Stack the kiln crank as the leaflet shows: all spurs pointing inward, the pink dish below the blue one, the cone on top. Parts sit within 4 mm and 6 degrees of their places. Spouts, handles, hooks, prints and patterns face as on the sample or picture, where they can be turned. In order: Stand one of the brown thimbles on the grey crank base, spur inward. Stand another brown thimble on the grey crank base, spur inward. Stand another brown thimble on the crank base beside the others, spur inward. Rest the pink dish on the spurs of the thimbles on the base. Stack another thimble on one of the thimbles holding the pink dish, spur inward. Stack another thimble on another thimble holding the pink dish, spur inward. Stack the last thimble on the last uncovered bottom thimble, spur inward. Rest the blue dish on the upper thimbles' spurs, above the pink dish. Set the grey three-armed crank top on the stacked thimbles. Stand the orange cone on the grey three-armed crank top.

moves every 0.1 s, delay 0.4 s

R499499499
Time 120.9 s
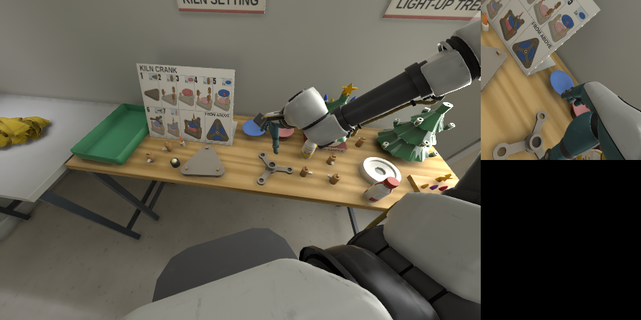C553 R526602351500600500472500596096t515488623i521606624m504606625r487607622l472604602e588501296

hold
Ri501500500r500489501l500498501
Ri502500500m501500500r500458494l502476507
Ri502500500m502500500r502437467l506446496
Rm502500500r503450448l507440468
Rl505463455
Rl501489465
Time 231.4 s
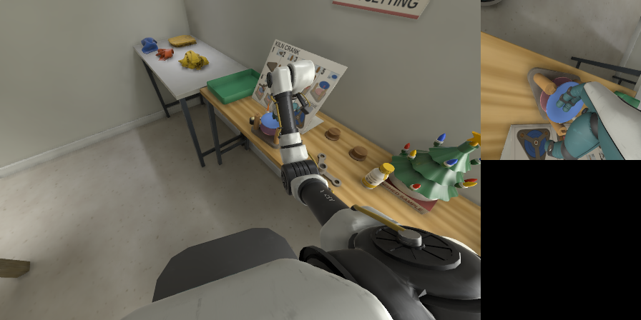C553 R554607393555570546420559505057t515511624i524582626m507582625r490540566l479540559e547601309

R504503472491501518500
R501504467489500517500
R498504464488500516500
R495504461486499514500
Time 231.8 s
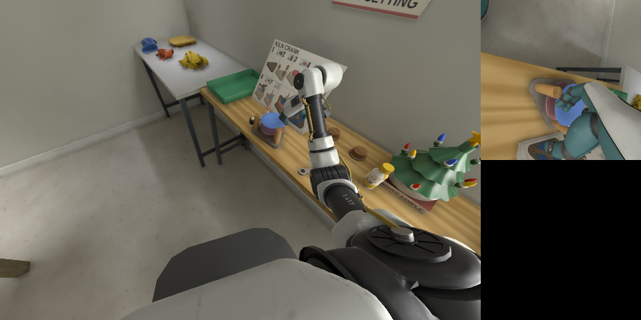C553 R560609387537585538407537507057t515511624i524582626m507582625r490540566l479540559e567601305

R493503459484498512500
R491505459484497510500
R492509463486498508500
R494513476490499506500
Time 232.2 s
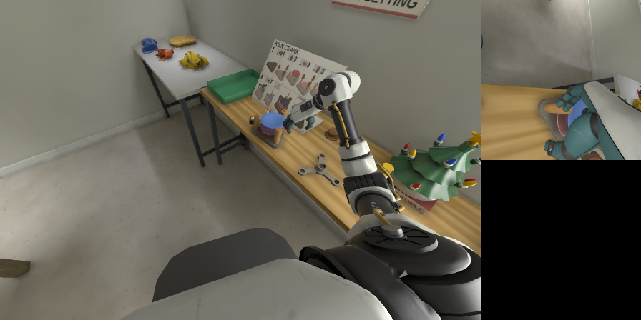C553 R560612374517595525401516504057t515511624i524582626m507582625r490540566l479540559e588597295

R497515489
R498510497
R499504499
hold
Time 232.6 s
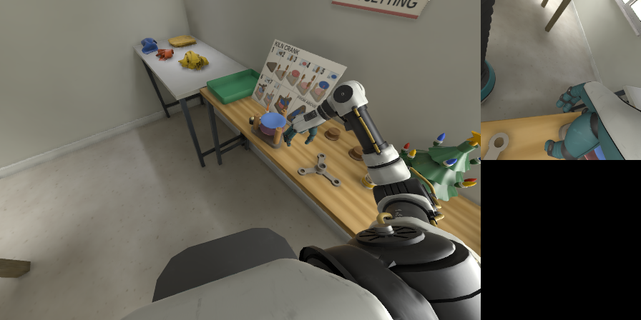C553 R557614357503600504400503500057t515511624i524582626m507582625r490540566l479540559e600591286

hold
hold
B501497495
B504489481
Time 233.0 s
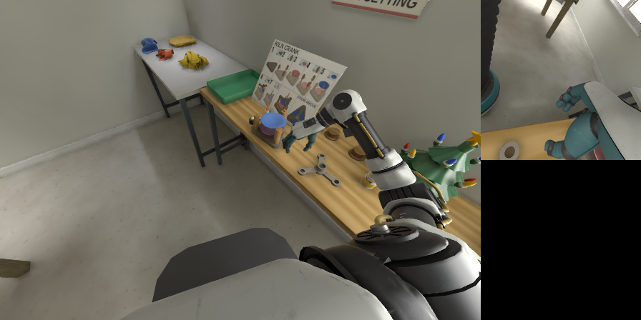C553 R556619354500600500400500499057t515511624i524582626m507582625r490540566l479540559e602591284

B508478463
B511469450
B511468448
B510473456
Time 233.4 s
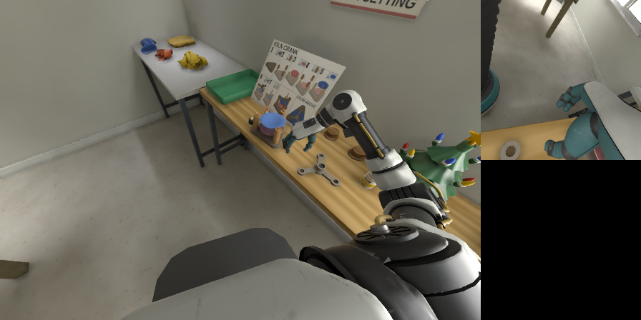C553 R557619354500600500400500499057t515511624i524582626m507582625r490540566l479540559e602591285

B506484473
hold
hold
hold
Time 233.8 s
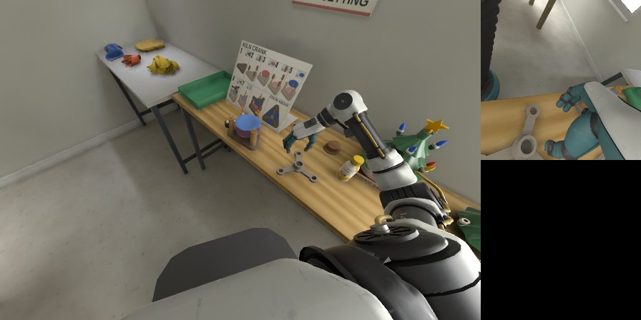C553 R557620354500600500400500499057t515511624i524582626m507582625r490540566l479540559e599591284

hold
hold
hold
hold
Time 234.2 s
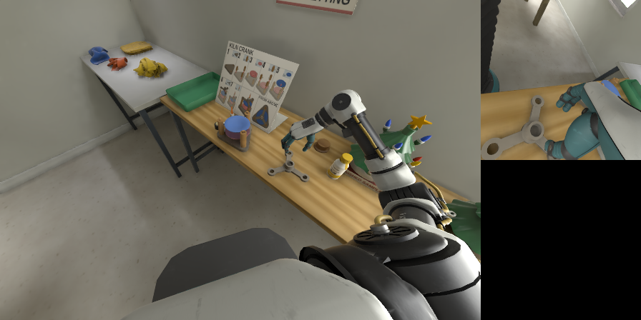C553 R555618353500600500400500499057t515511624i524582626m507582625r490540566l479540559e601591284

hold
hold
hold
R499507499
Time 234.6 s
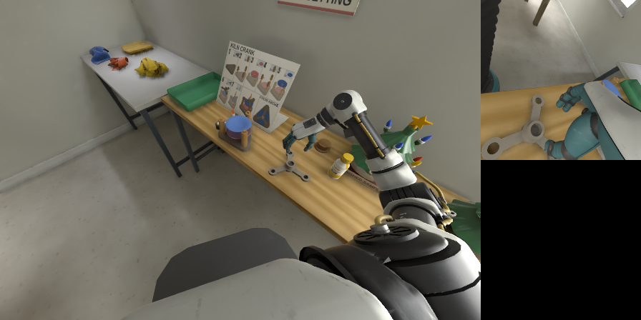C553 R557619354500600500400500499057t515511624i524582626m507582625r490540566l479540559e602591284

R500518499
R501530499
R501535499
R499532499
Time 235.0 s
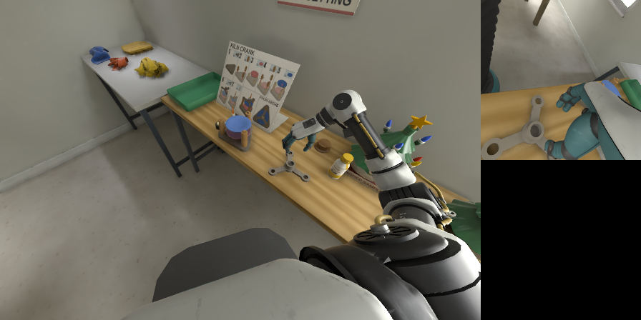C553 R556619354500600500400500499057t515511624i524582626m507582625r490540566l479540559e602591284

R499522499
R499511499
hold
hold
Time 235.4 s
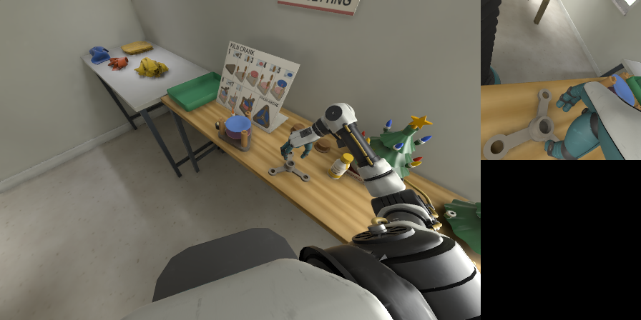C553 R557632354500600500400500499057t515511624i524582626m507582625r490540566l479540559e599596282

hold
R499506499t500504500i500499500m500498500
R499514499t501511499i500495499m499495499r500500498l500500499
R499518499t500511500i500490500m500489500r500500501l500499500
R499515500t500503500i500498500m500498500r500500501
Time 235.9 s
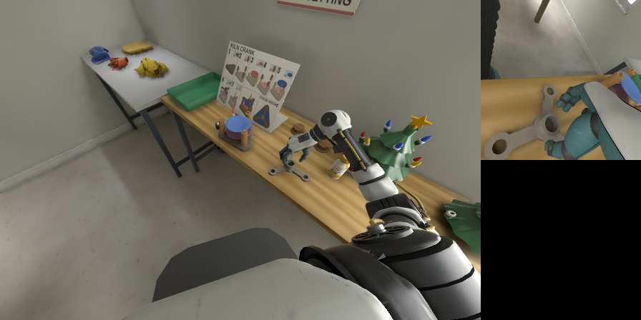C553 R557636354500600500400500499057t515511624i524582626m507582625r490540566l479540559e597600281

R499509499t500512498i500494499m500493498r500500499l500500499
Rt500502500i500495500m500495500r499500500l500500501
R499499499t500502500i500496500m500496500l500500501
Rt500504500i500498500m500499500
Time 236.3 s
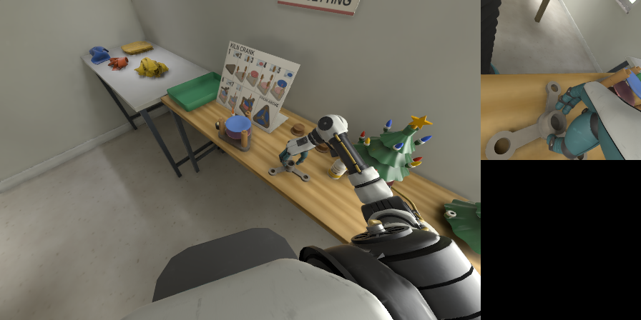C553 R557642354500600500400500499040t515521624i524575625m506575625r490540566l479539559e595602280

Rt501517496i499494499m500495498r500500497l500500498
R499498500t502527492i499490497m499490496l501500497
R499491500t502524493
R499482499i499487497m500488496r500500497l501501497
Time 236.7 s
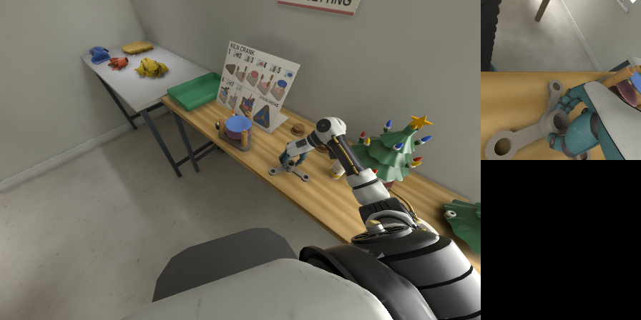C553 R557644354500600500400500499036t515522624i524573625m506573625r489540566l478539560e594604280

R497472499500503500500t502521494i498488498m500488497
R494464498500507500500t502520494m500489497r500500497l501501498
R491456498500511500500t502519494i498490498m500490497r500501497l500500498
R489450497500514500500t502517495i499491498m500491497l500500498
R488448497500516500500t501516496i499492498m500492498r500501497l500500498
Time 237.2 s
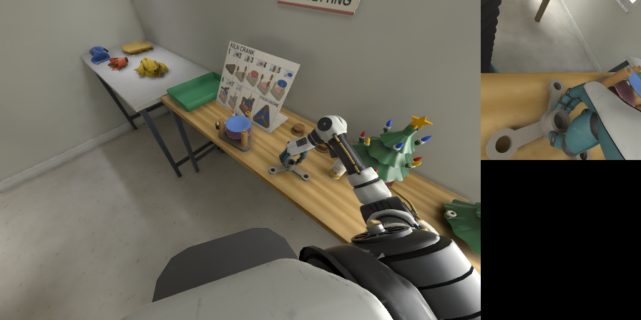C553 R557641354500600500400500499032t515525624i524573625m506572625r490540562l479539556e595602280

R488449497500516500500t501515497l500501498
R489452497500515501500i499492499r500501498
R490456498500513501500i499493499m501493498r500501499l500501499
R492467498500510500500t501514496r500501499l500501499
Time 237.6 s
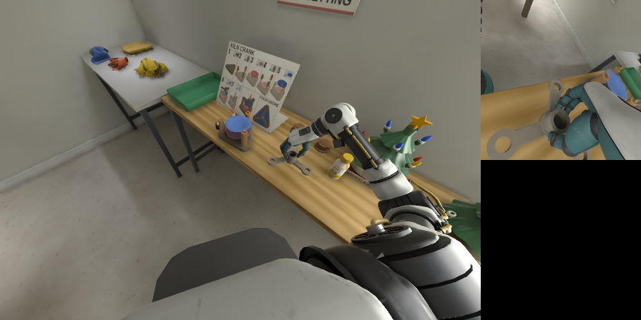C553 R554625353500600500401500513033t515525624i524572625m506572625r490541559l479540553e603593280

R493476499500507500500t501513497m500494498r500502499
R496488500500504500500t500512497i499494499
hold
R499498500
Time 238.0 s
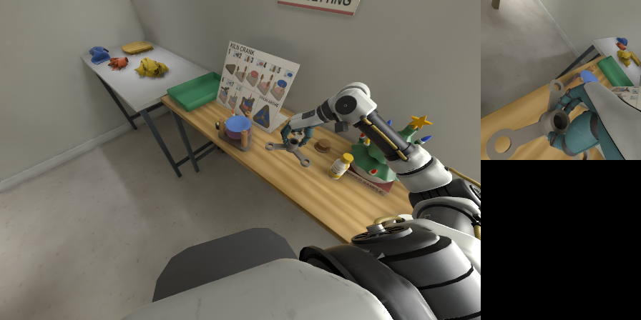C553 R550606352500600500406500534033t515524624i524572625m506572625r490542557l478541551e611579280

hold
hold
B502500501
B508501504
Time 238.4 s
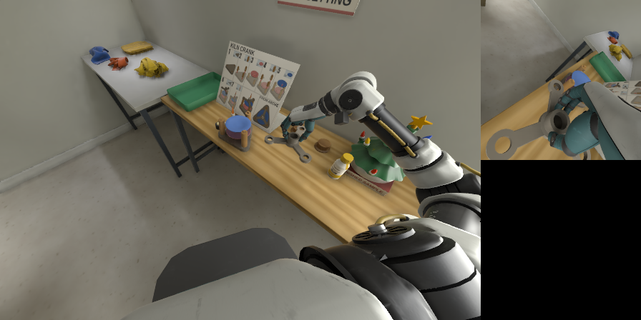C553 R549600352500600500408500540033t515524624i524573625m506572625r490543556l478542551e612576280

B517502508
B526504512
B534505515
B540507519
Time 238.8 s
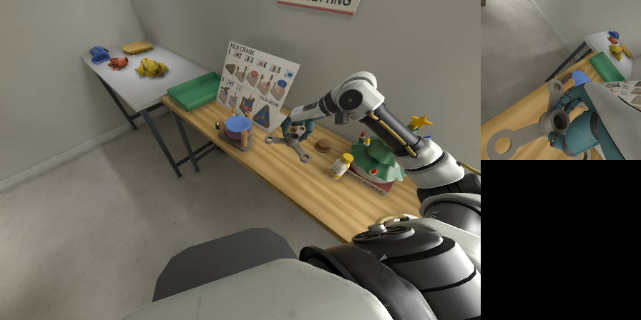C553 R549600352500600500408500540033t515524624i524573625m506572625r490543556l478542551e612576281

B545507521
B548508522
B549508523
B548508523
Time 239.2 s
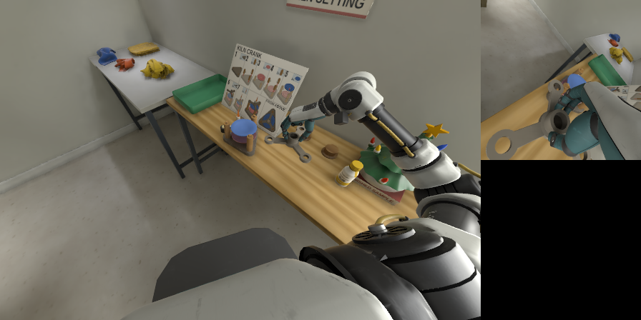C552 R548600353500600500408500540033t515524624i524573625m506572625r490543556l478542551e610577282

B545507522
B542507519
B536506517
B529504514
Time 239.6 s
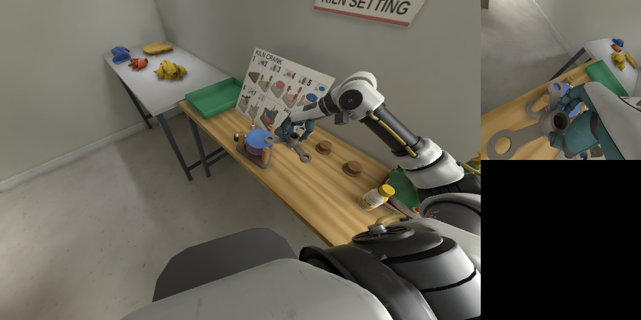C553 R549600352500600500408500540033t515524624i524573625m506572625r490543556l478542551e612576280

B521503510
B512502505
hold
hold
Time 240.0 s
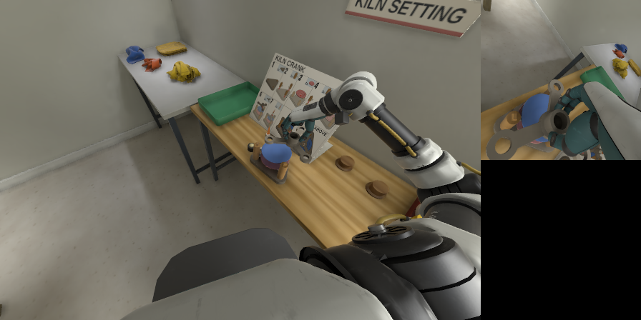C553 R549600352500600500408500540033t515524624i524573625m506572625r490543556l478542551e612576279

hold
hold
hold
hold
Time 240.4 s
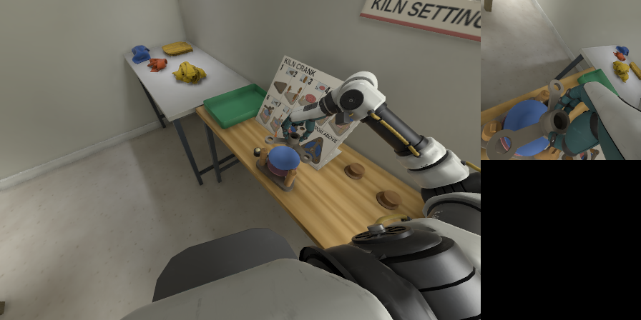C553 R549600351500600500408500540033t515524624i524573625m506572625r490543556l478542551e613574278

hold
hold
hold
R497502498500503500500
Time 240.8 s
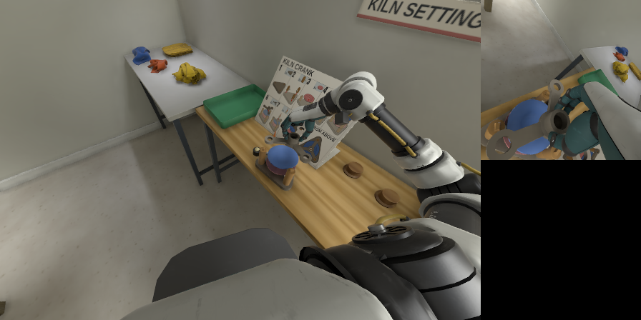C553 R549600352500600500408500540033t515524624i524573625m506572625r490543556l478542551e612576281

R494507498500506500500
R490515497500510500500
R488519497499512500500
R489522497499511500500
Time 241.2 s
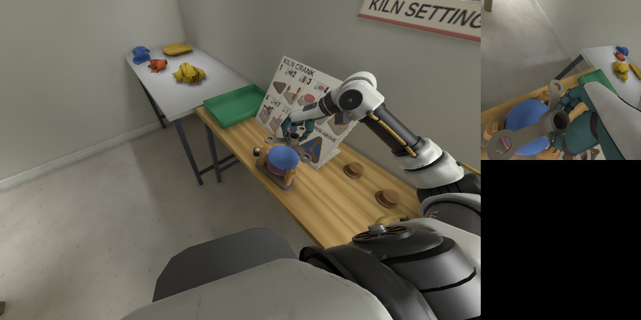C553 R549600352500600500408500540033t515524624i524573625m506572625r490543556l478542551e612576280

R493521499500507500500
R496517499
R498513500500501500500
R499510500
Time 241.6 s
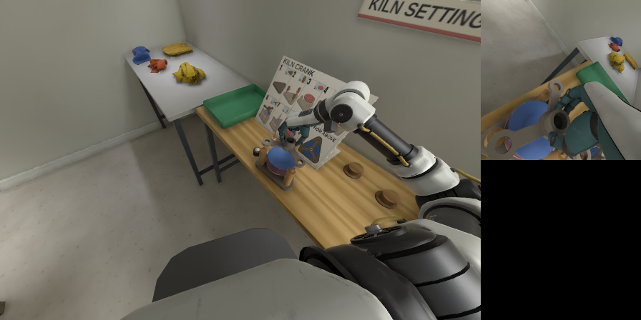C553 R546606351500600499414500551033t515524624i524573625m506572625r490543556l478542551e611580278

R499508500
R498504500
hold
hold
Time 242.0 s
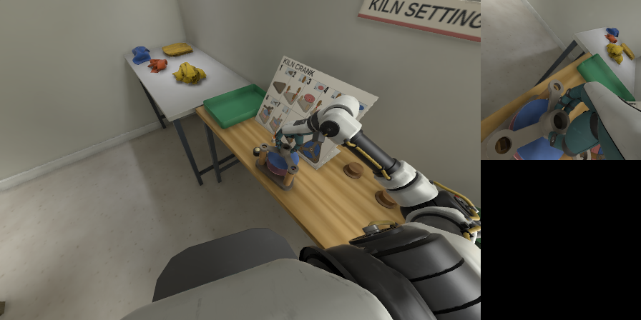C553 R544614351499600499418500557033t515524624i524573625m506572625r490543556l478542551e608588276

Rt501513497i498493499m501493498
hold
Rt501507498i499496499m500497499
Rt499500500i501500500m499500500
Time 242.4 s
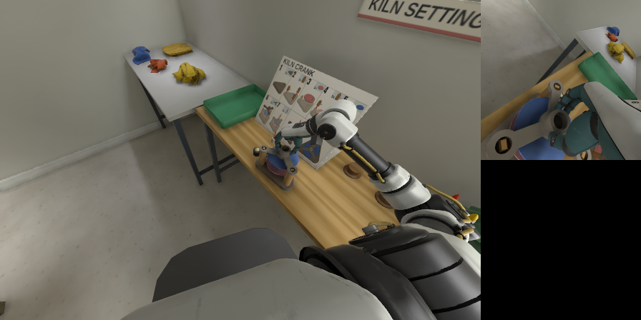C553 R544617351499600499418500557033t515524624i524573625m506572625r490543556l478542551e607590275

Rt500498500i501502500m499502500
Rt500496500i500504500m500504500
Rt500493500i500506500m500506500r500499502l500499501
Ri500504500m501504500r500496504l501497503
Ri500501500m501501500r500499505l500499504
Rr500499503l501499503
R499494500t500495500i500504500m500504500r500501504l501500505
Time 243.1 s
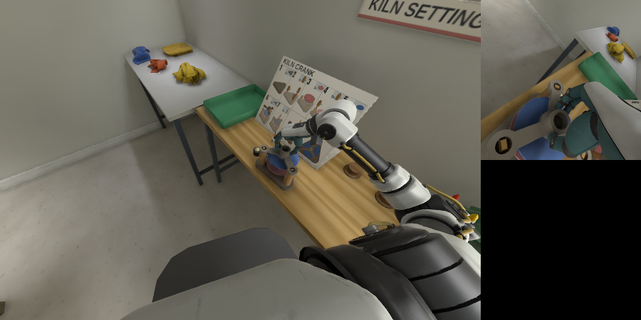C553 R544617351500600499418500557040t515521624i524576625m505575625r490543556l478542551e607590275

R499486500r500500504
R498474500t501504500i500497500m500498500r500499504l500500504
R498463501t501514499i499491499m500492499r500499501l500500501
R499467508500501500500t500505500i500495500m500495500r500499502l500500501
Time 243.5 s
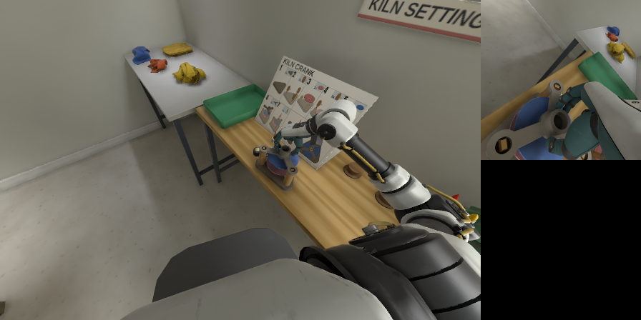C553 R544617351499600499418500557048t515516624i524578625m506578625r490541561l478540555e607590275

R499485520500502500500t500508499i500496500m500496500r499500500l501500500
R498501528500502500500t500496501i500502501m500501501r500500501l500500501
R497509534i500501500
R498513541501502499500
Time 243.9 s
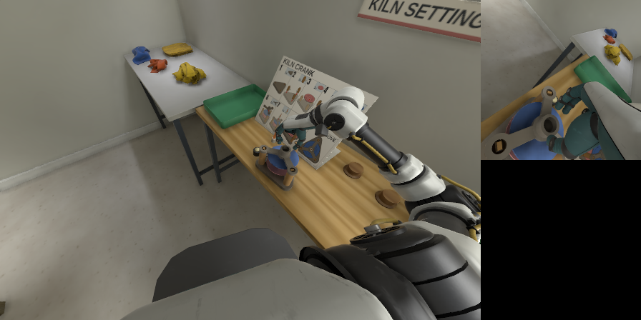C553 R545606351500600499418500557039t515521624i523575625m506576625r490540565l479539559e610584278

R498518547t500498500
R498520550500503499500
R498522550
R498524549501502499500
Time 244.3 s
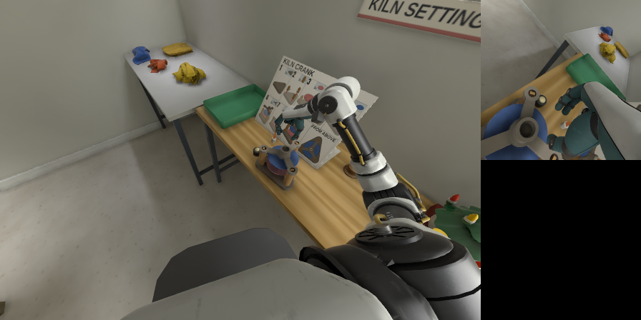C553 R544606363499600499419500559042t515519625i524575626m506576625r490540566l478539560e595597287

R499528543502502499500
R500535532502503499500
R501539519
R501532508
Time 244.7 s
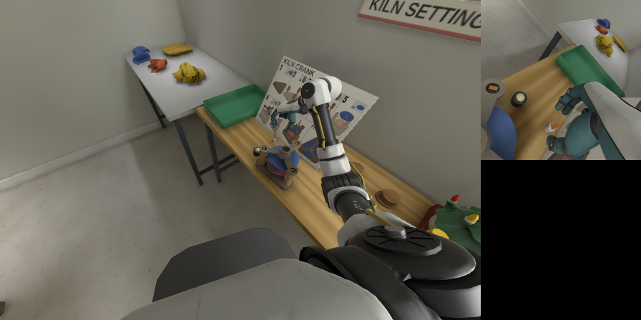C553 R544615384499600498421500561043t515518625i524575625m506576625r490540566l478539560e573603300

R501521502
R500510499
hold
hold
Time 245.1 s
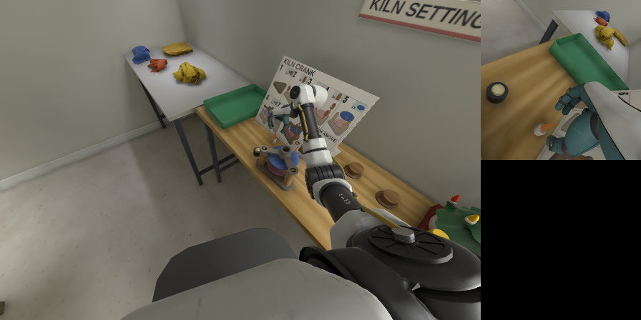C553 R544629395500600499422500563043t515518625i524575625m506576625r490540566l478539560e562601306

R499505499t500503500i500498500m500497500
R499512499t500504500i500499500m500498500
R500518498t500508499i500496500m500496499r500500498l501500498
R500518499t500509500i500490500m500491500r499500500l501500500
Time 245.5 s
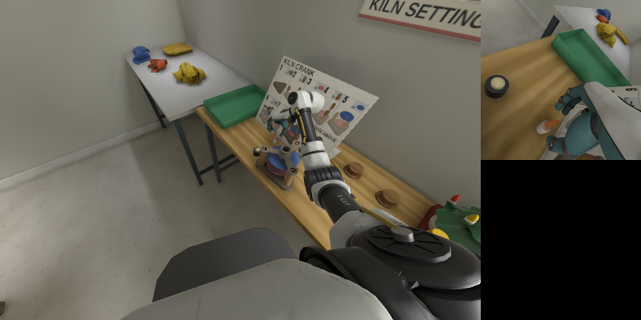C553 R544634396500600500422500563043t515518625i524575625m506576625r490540566l478539560e561603305

R500517499t500510500i500488500m500488500r500500501
R499514498t500502500i500499500m500499500r500500501
R499507498t500507498i500497499m500497499r500501498l500500498
Rt500500499i500498500r500501500l500499500
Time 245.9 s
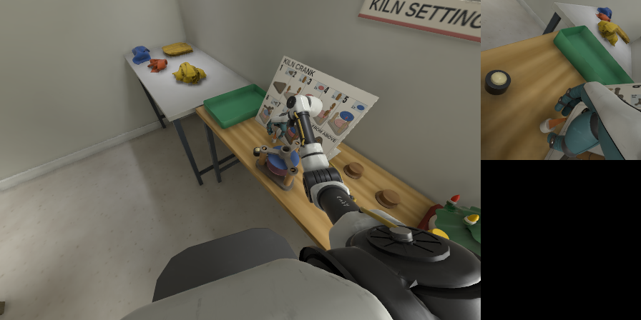C553 R544640396500600500423500563034t515523624i524572625m506572625r490540565l479539559e560604305

Rt500504499i500495499m500495499r500500499l500500499
Rt501508498i499494499m500494499r500500497l500500498
Rt501511498r500500497l501500497
R499496499r500500497l501501497
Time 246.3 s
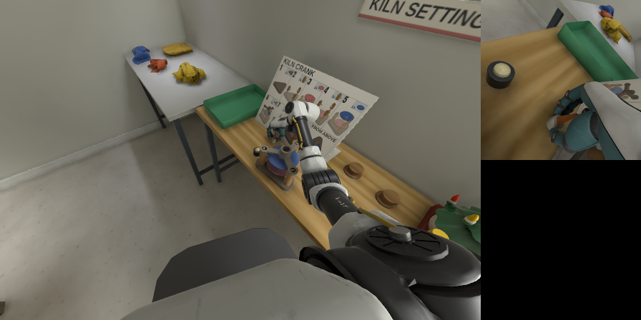C553 R544645396500600500423500563019t515531624i524565625m506565625r490540565l479539559e559605304

R499489499m500495498r500500497
R499479499i499495498l500500498
R500468498r500500497l500500498
R500459497500498500500
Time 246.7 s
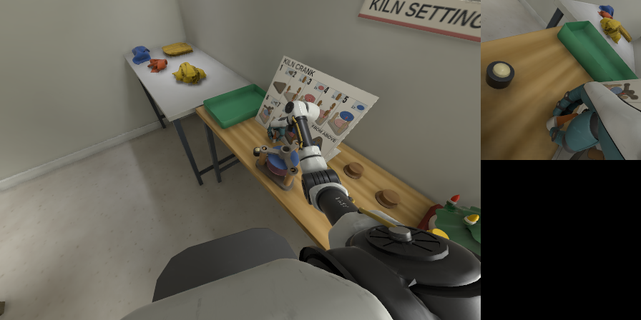C553 R544645396500600500423500563017t515531624i524563625m506563625r490540562l479539557e559605304

R500451492500496500500r500501497l500501498
R499448485500495500500
R499455471500494500500
R500464458499493500500t501510497i500495499r499501499l500501499
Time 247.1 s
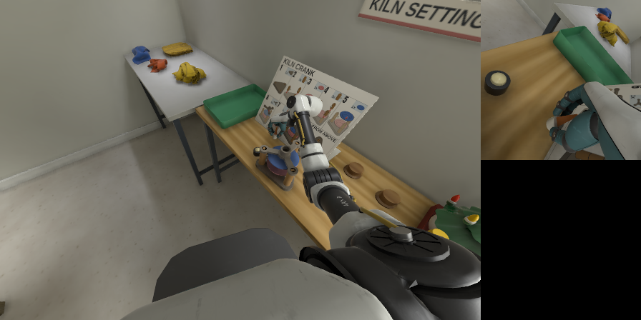C553 R544636396500600500423500563017t515531624i523563625m507563625r490540559l479540554e560604305

R501472449499492500500
R501473447499492500500
R500474447499492501500
R500474449499492501500
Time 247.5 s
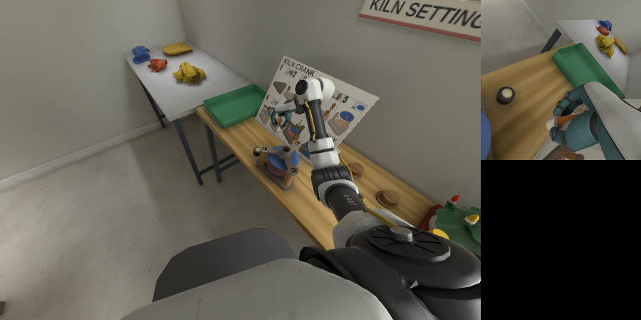C553 R544618388500600501418500557017t515531624i523563625m507563625r490541557l479541552e566601305

R499477451499492501500
R499481455499492500500
R498493466499494500500
R498506481499496501500
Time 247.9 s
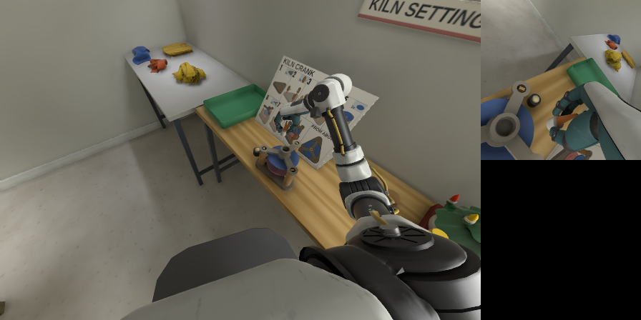C553 R545607368500600501412500548016t516532624i524563625m507563625r490542556l478542552e583601295

R498509493
hold
hold
hold
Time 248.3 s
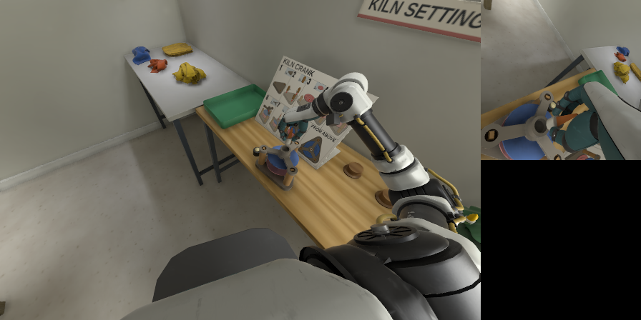C553 R545602352501600501408501539016t516532624i524563625m507563625r490542556l478542552e605587284

hold
hold
hold
R498499500
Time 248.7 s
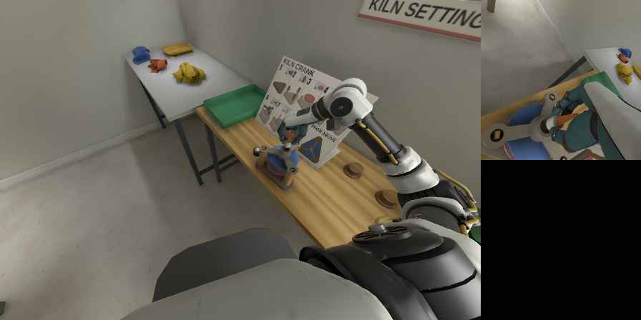C553 R545604351500600500408500538016t516532624i524563625m507563625r490542556l478542552e608584281

hold
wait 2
R498505500500501500500
R498511500500503500500
R499514500
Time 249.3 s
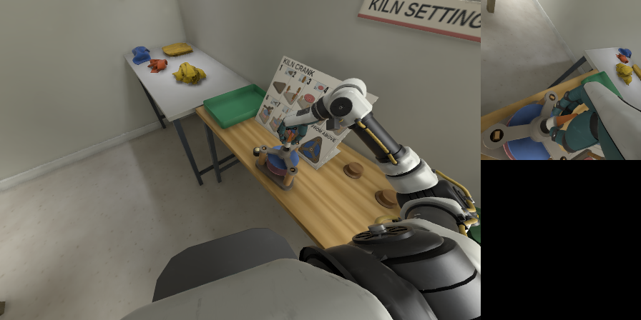C553 R545604351500600500408500538016t516532624i524563625m507563625r490542556l478542552e607585282

R499513499
R499511499
R498508500
R498504500
hold
